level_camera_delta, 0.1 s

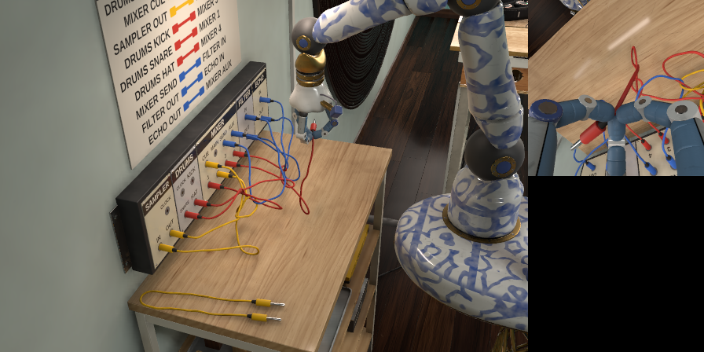R 73 680 1156, 1 100 7, -100 1 -6, 0, tips 0 -11 133, 7 5 132, -4 3 133. Base. Camera 896, -3 56 83, 100 5 0

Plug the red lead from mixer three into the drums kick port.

R477482476501464500499t500507495i492495494m509494492 B500500500
